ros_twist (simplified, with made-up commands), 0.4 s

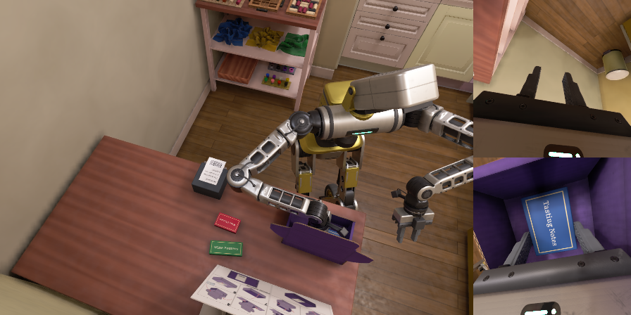R 410 -166 881, 16 30 -94, 89 -46 0, 75. L 474 85 976, 50 -1 -87, 2 100 0, 40. Base. Camera 722 -508 2059, -51 4 -86, 12 99 -3

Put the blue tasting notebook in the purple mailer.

right_twist: {linear: {x: 0.000, y: 0.002, z: 0.002}, angular: {x: 0.00, y: 0.00, z: 0.00}}
right_gripper: {position: 0.086}
left_twist: {linear: {x: 0.003, y: -0.003, z: -0.002}, angular: {x: 0.00, y: 0.00, z: 0.00}}
left_gripper: {position: 0.040}
cmd_vel: {linear: {x: 0.000, y: 0.000}, angular: {z: 0.000}}
